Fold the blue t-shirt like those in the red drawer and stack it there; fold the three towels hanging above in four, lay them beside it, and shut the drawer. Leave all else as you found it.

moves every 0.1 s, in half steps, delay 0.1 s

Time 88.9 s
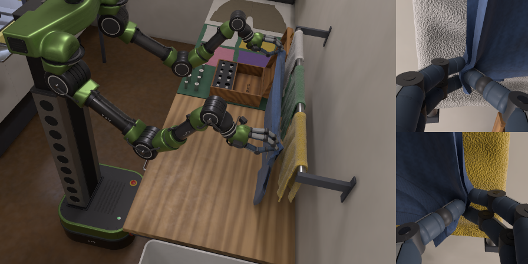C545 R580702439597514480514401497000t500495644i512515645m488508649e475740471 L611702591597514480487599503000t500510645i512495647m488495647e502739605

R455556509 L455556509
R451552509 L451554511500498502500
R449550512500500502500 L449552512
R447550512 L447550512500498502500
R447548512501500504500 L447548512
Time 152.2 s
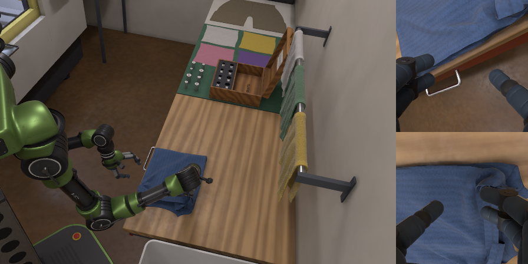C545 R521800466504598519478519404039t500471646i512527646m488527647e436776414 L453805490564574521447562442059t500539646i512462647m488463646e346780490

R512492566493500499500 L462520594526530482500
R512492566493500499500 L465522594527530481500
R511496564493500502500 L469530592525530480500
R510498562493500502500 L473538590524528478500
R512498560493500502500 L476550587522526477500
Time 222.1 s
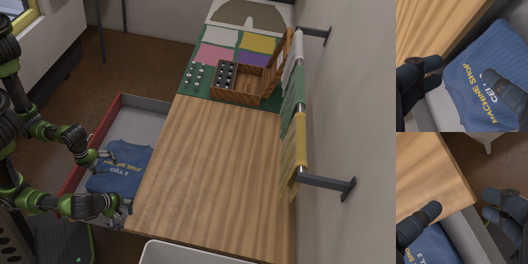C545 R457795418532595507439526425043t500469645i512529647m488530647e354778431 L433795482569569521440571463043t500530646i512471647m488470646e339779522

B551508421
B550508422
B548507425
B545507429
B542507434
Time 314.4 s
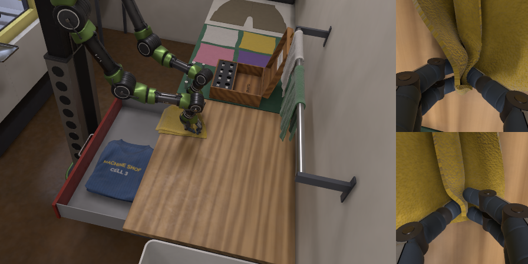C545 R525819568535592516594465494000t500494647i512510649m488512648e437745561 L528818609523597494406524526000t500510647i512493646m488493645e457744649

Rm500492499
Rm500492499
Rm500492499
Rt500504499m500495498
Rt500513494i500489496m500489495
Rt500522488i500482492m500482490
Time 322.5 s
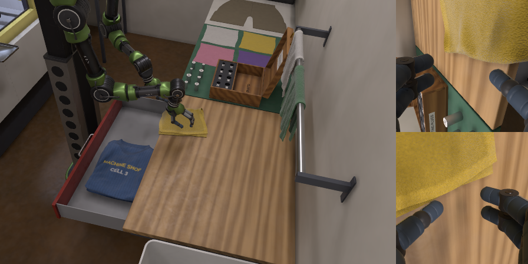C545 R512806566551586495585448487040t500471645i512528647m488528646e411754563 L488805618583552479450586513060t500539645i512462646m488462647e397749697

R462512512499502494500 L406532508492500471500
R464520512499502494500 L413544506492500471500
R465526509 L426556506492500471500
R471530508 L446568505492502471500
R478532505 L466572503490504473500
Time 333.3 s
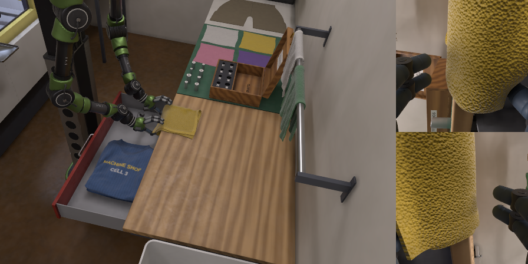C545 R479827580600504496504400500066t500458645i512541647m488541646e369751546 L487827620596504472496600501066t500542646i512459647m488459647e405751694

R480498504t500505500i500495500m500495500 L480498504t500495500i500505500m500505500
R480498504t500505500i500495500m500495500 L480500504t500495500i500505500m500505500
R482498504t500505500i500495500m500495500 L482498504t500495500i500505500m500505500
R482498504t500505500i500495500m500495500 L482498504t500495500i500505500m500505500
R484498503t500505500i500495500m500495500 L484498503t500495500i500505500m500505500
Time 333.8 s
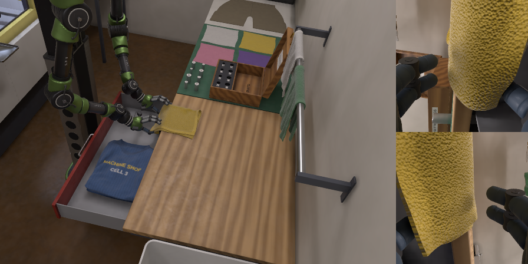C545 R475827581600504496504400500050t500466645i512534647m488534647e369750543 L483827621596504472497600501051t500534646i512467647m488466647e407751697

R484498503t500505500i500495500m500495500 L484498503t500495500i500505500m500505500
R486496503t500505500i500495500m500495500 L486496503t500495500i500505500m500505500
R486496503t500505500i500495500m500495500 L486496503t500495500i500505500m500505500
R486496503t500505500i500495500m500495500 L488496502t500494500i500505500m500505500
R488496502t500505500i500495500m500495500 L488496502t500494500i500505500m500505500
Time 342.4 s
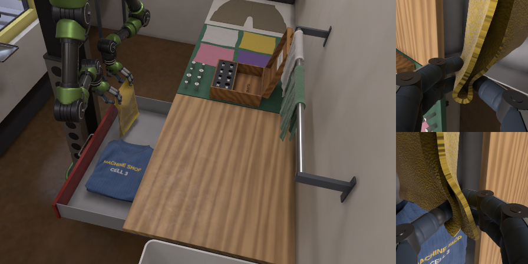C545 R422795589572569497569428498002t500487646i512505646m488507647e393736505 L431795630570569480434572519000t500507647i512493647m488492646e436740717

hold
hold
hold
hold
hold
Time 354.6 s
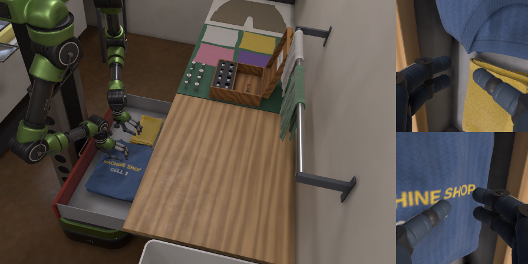C545 R437827523567574498574433499023t500479646i512520646m488519647e369740458 L447827567565574482429567519023t500521645i512480646m488480646e412744653

hold
hold
hold
hold
hold
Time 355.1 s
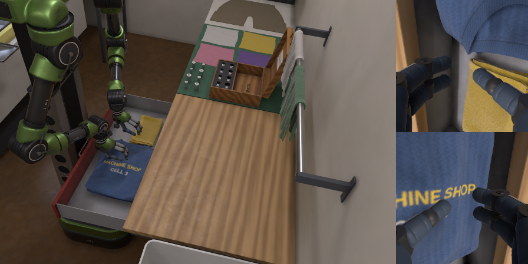C545 R437827523567574499574433499023t500479646i512520646m488519647e368740458 L447827566565574482429567520023t500521645i512480646m488480646e413744653

R508482500t500497500i500503500m500504500 L508482500500500498500t500504500i500496500m500496500
R518462497500502498500t500488500i500512500m500512500 L518464497499500496500t500513500i500488500m500488500
R533440492499504496500t500484500i500516500m500516500 L531440494498500492500t500516500i500484500m500484500
R545424491498504492500 L545424491498498490500
R563412488498504492500 L561412488498498488500
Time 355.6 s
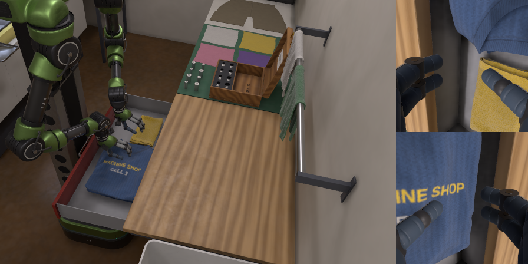C545 R439822522567574498574433498041t500470646i512528647m488528647e365739459 L450822566566573482430569519042t500531645i512471647m488472647e411744654

R575406485500504490500 L575406487496498489500
R586404483500504490500 L585406485495498487500i500499500
R590406482500504488500 L589406485497498486500
R594406482498504488500 L591408484497498486500
R594408482498504488500 L593410484498498488500
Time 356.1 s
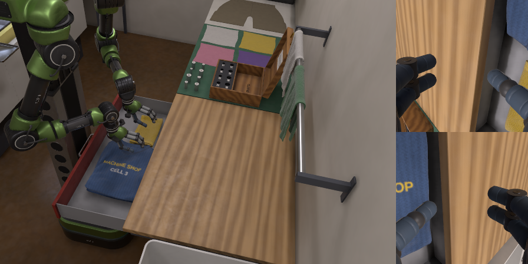C545 R456801519572569496569427496055t500463646i512536646m488535647e356741473 L467801563573566481436575517056t500537645i512464646m488464647e400744649

R596410481500504488500 L595412484498498488500
R598412481500504488500 L597412483498498488500
R598412481500504488500 L597412483497500486500
R598412481499504486500 L597414483497500486500
R598412481499504486500 L595414484497498486500
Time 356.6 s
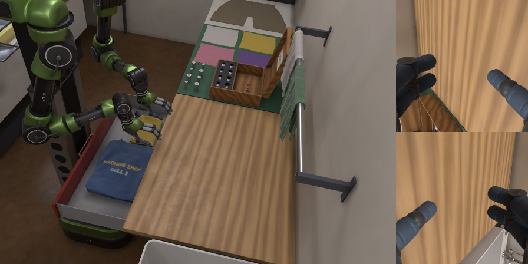C545 R477782515578563494562422495055t500463646i512536646m488535647e363748488 L487782559578559480442580515056t500537645i512464646m488464647e398750634

R598412481499504486500 L594414482495498487500
R596412481499502486500 L594414482495498487500
R596412481499502486500 L597414483496500489500
R596412481499502484500 L595414484498500488500
R596412481499504484500 L595414484498498488500
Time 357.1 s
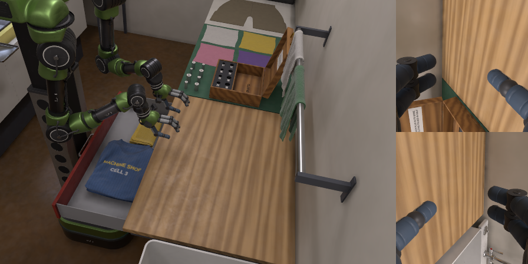C545 R496766511583555493555417494055t500463646i512536646m488535647e382754497 L505766556582553479449585512056t500537645i512464646m488464647e408754618

R596412481499504484500 L592414482497498486500
R594412482499504484500 L592412482495498487500
R594410482499504484500 L592412482495500487500
R592410482499502484500 L593412484495500487500
R592410482499502484500 L591412484498500488500
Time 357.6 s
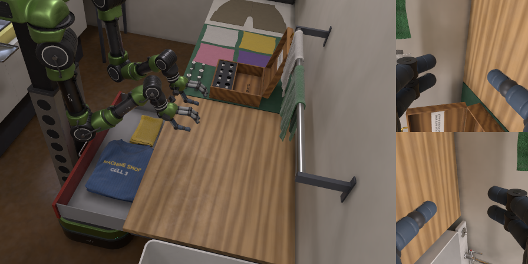C545 R518745507589545490544411493055t500463646i512536646m488535647e405755502 L527747551587544478457590509056t500537645i512464646m488464647e426755604

R592410482499502484500 L590412482498498488500
R594410482499504486500 L590412482498498488500
R594408482499504486500 L590412482498498488500
R594408482499504486500 L590412482496500489500
R592408482498502488500 L591412484496500491500
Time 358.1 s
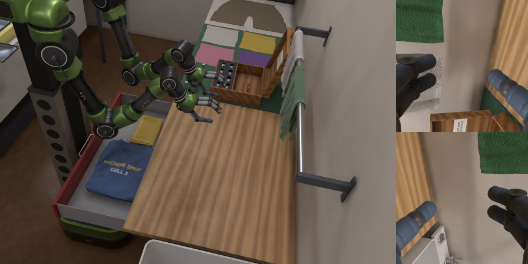C545 R539727503593535488535407493055t500463646i512536646m488535647e428750503 L547728548591536478464593507056t500537645i512464646m488464647e446750593

R593408484498502488500 L590412482498500490500
R592408482498504490500 L590410482498498492500
R592408482 L590410482
R592408482499504494500 L592412482499498496500
R594410482 L592414482
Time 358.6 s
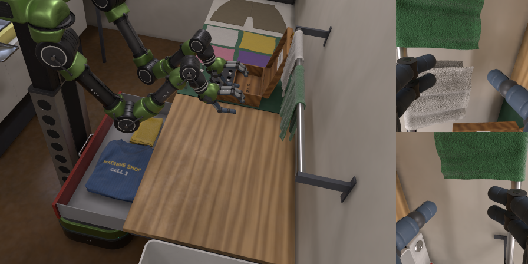C545 R559708499595529485529404493055t500463646i512536646m488535647e450739503 L567710544592531478469595506056t500537645i512464646m488464647e465739584

R596410481500504500500 L592414482
R596412479501504504500 L594414482
R598414479502504508500 L596418481502500500500
R600420480501504516500 L598424481502498502500
R602426480503502526500 L598432479503498504500
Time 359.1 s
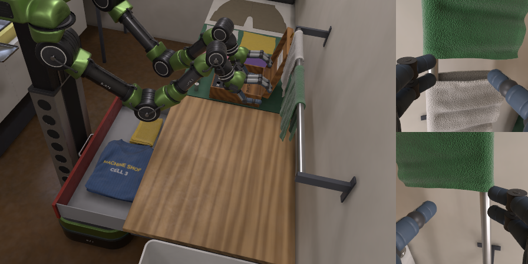C545 R578692495594531483530405492055t500463646i512536646m488535647e471720502 L586695540593531479470595506056t500537645i512464646m488464647e484722577

R588440483504502532500 L584446482
R570458484505502534500 L569462487501500504500
R549474488504502532500 L547478491
R529484494503502526500 L531486494500498502500
R514490497
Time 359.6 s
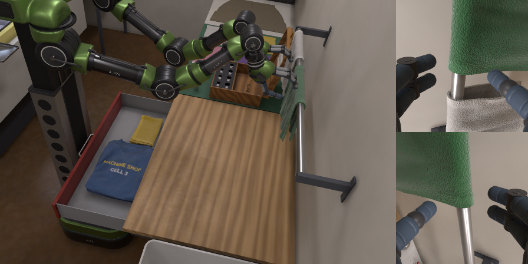C545 R597681491584552482551414489055t500463646i512536646m488535647e487689500 L604685536592534480467594507056t500537645i512464646m488464647e495703574

L504496499
hold
hold
hold
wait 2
R494498501
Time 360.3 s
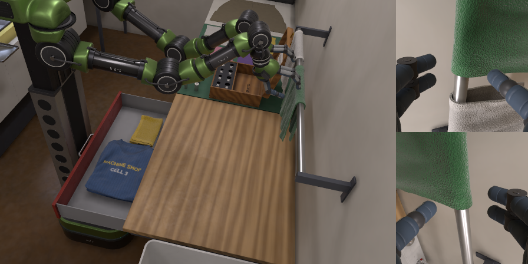C545 R598681490581556482554417488055t500463646i512536646m488535647e489681500 L605684536592534481466594507056t500537645i512464646m488464647e497701574

R492498502
hold
L496498501
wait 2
R500500500 L500500500
R506504499 L506502499
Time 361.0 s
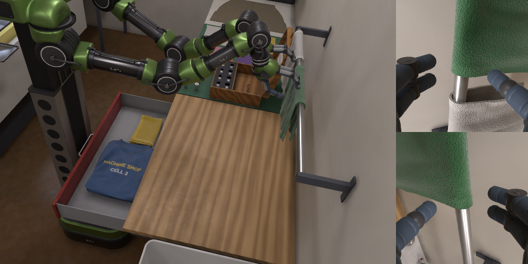C545 R598681491581556482554417488055t500463646i512536646m488535647e489682500 L605684536592534481467594507056t500537645i512464646m488464647e497701574

R512508498 L511504496
R516514497500498502500 L517506495
R519518494 L521508494
R521518494 L523510493500502500500
R521518494 L523510493
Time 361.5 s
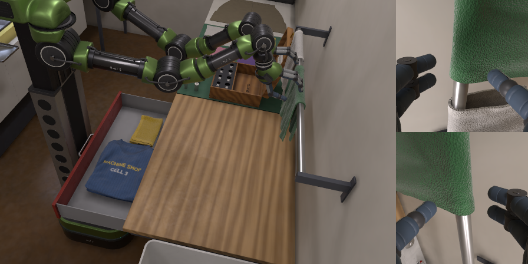C545 R602684490581556483555417489055t500463646i512536646m488535647e490679499 L609686534592534481466594507056t500537645i512464646m488464647e497699573

R517516495 L521510494
R513514495 L517506495
R509510496 L513504495
hold
R500502500
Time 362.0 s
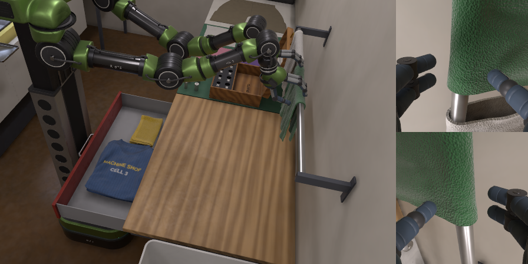C545 R606687489581556483555417489055t500463646i512536646m488535647e490675498 L614688533592534480466594507056t500537645i512464646m488464647e499695573

hold
hold
hold
Rt500505500i500495500m500495500 Lt500495500i500505500m500505500
hold
Rt500505500i500495500m500495500 Li500505500m500505500
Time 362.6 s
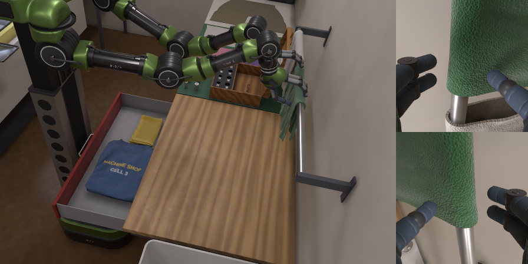C545 R606687489581556483555417489052t500465646i512534647m488534647e490675498 L614688533592534480466594507052t500535645i512466647m488466647e499695573

Rt500505500i500495500m500495500 Lt500496500i500505500m500505500
Rt500505500i500495500m500495500 Lt500496500i500505500m500505500
Rt500505500i500495500m500495500 Lt500496500i500505500m500505500
Rt500505500i500495500m500495500 Lt500496500i500505500m500505500
Rt500505500i500495500m500495500 Lt500496500i500505500m500505500
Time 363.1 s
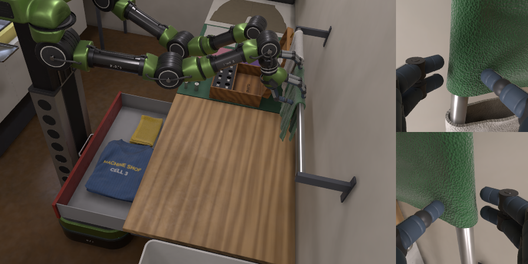C545 R606687489581556483555417489037t500472646i512527647m488527647e490674498 L614688533592534480466594507039t500529645i512473646m488473647e499695573

Rt500505500i500495500m500495500 Lt500496500i500505500m500505500
Rt500505500i500495500m500495500 Lt500496500i500505500m500505500
Rt500505500i500495500m500495500 Lt500496500i500505500m500505500
Rt500505500i500495500m500495500 Lt500496500i500505500m500505500
Rt500505500i500495500m500495500 Lt500496500i500505500m500505500
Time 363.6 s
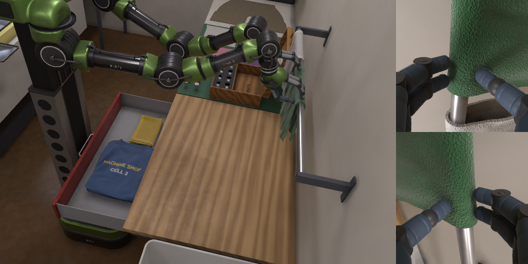C545 R606687489581556483555417489024t500479646i512521647m488520647e490674498 L614688533592534480466594507027t500524645i512480646m488479647e499695573

Rt500505500i500495500m500495500 Lt500496500i500505500m500505500
Rt500505500i500495500m500495500 Lt500496500i500505500m500505500
Rt500506500i500495500m500494500 Lt500496500i500505500m500505500
Rt500506500i500494500m500494500 L498498500t500496500i500505500m500505500
Rt500502499i500494499m500493499 Lt500496500i500505500m500505500
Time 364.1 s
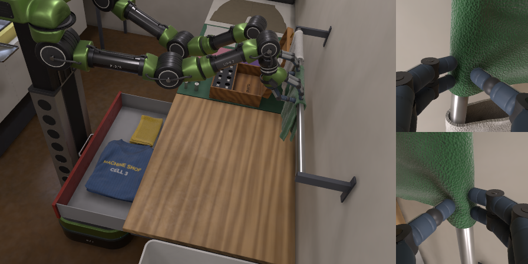C545 R606687489581556483555417489014t500484647i512515647m488516648e490675498 L614688533592534480466594507014t500517645i512487647m488487647e499695573

Ri500493500m500492499 Lt500496501i500505500m500506500
Ri500493499m500491498 L498500500502500500500t500496500i500506499m500506499
Ri500493499m500496499 Lt500495500i500506499m500507499
Ri500491498 Lt500493499i500507499m500507499
Ri500496498m500496498 L500502500500500500500m500507499
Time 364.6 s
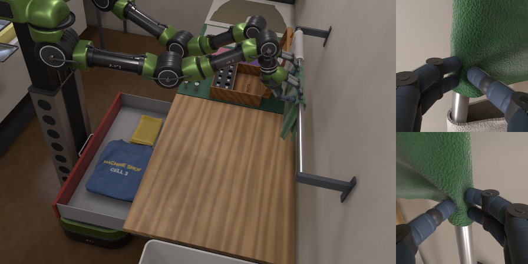C545 R606686489581556483555417489011t500484646i512511648m488513648e490674498 L614687533592534480467594508007t500514646i512491647m488491648e499695573

Rt500506498i500493497m500492497 Lt500498499i500507499m500503499
Rt500510496i500490496m500489496 Lt500495498i500505498m500505498
Rt500512495i500488495m500488496 Lt500491496i500508496m500508496
Lt500487495i500510495m500511495
Lt500487495i500511495m500511495
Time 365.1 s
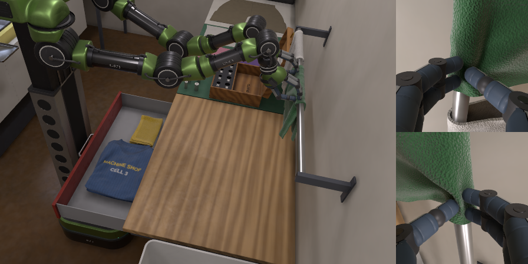C545 R606686489581556483555417489004t500488644i512509647m488510647e490674498 L613687533592534480467594507001t500511645i512493647m488493647e499695573

Ri500491496
hold
hold
hold
hold
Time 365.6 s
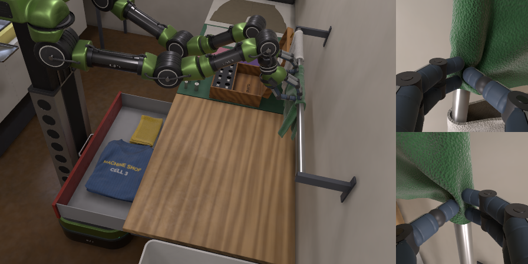C545 R606686489581556483555417489004t500488644i512508647m488510647e490674498 L613687533592534480467594507000t500510645i512494647m488493647e499695573

hold
hold
hold
hold
hold
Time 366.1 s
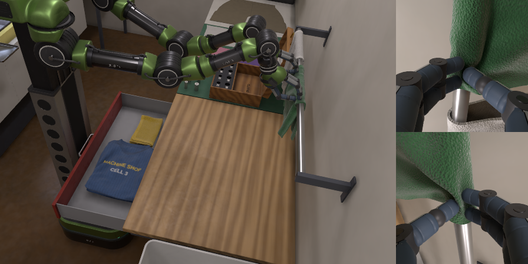C545 R606686489581556483555417489004t500488644i512508647m488510647e490674498 L613687533592534480467594507000t500510645i512494647m488493647e499695573

hold
hold
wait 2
R498504500t500507497i500493497m500492497 L502502502t500491496i500508497m500508497
R498502500t500497500i500503499m500502499 L500500502t500502499i500496499m500497499
Rt500484501i500518500m500516500 Lt500517500i500481500m500481500
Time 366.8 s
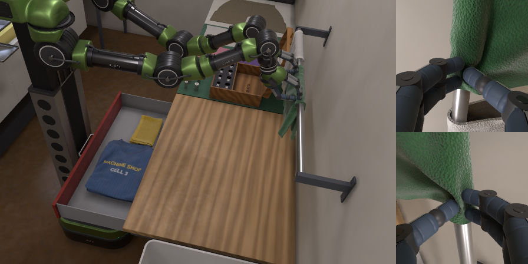C545 R606686489581556483555417489004t500488644i512508647m488510647e490674498 L613687533592534480467594507000t500510645i512494647m488493647e499695573

R496502501t500479501i500521500m500521500 L498500500t500524500i500476500m500476500
Rt500480501i500524500m500523500 Lt500524500i500477500m500475500
Rt500489500i500514500m500513500 Lt500512500i500486500m500486500
R492494502t500496500i500506500
R494496501m500501500 L494496503
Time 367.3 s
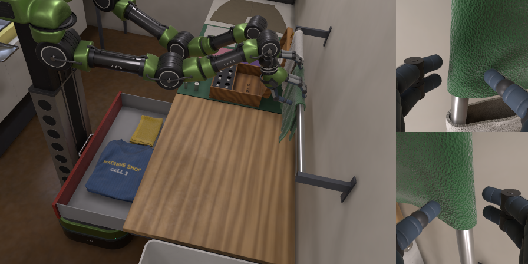C545 R606687489581556483555417489045t500467646i512530647m488530647e490675498 L614688533592534480466594508046t500533645i512471647m488470647e499695573

L498498502
R500502500 L502500502
L502502500
R500502498 L502502500
R500500498 L502500500
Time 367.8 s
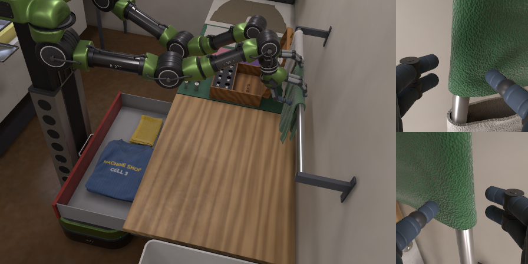C545 R606687489581556483555417489050t500465645i512533647m488533647e490674498 L614688533592534480467594508051t500535645i512467647m488467647e499695573

R500502500 L502500500
R502502500 L504500499
R502504500 L504500499
R502502500 L504500499
L502500500
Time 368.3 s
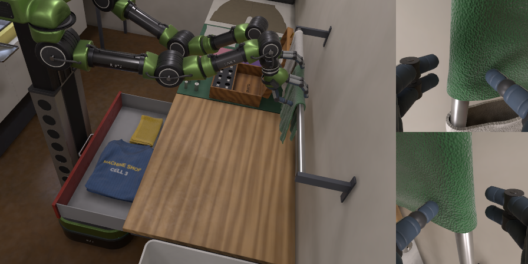C545 R608687488581556483555417489050t500465645i512533647m488533647e491672498 L615688532592534480467594508051t500535645i512467647m488467647e500693573

R498500500
hold
hold
hold
hold
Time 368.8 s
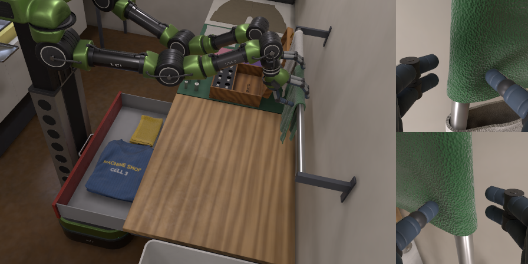C545 R608688488581556483555417489050t500465645i512533647m488533647e491671498 L616688532592534480467594508051t500535645i512467647m488467647e500693573

hold
R494498499
R492498500
hold
hold
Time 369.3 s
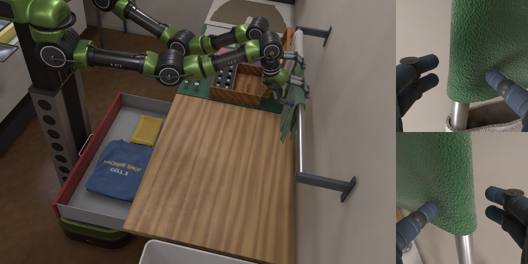C545 R608688488581556483555417489050t500465645i512533647m488533647e491671498 L616688532592534480467594508051t500535645i512467647m488467647e500693573

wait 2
Rt500504500i500496500m500496500 Lt500496500i500504500m500504500
Rt500505500i500495500m500495500 Lt500495500i500505500m500505500
Rt500505500i500495500m500495500 Li500505500m500505500
Rt500505500i500495500m500495500 Lt500495500i500505500m500505500
Rt500505500i500495500m500495500 Lt500495500i500505500m500505500
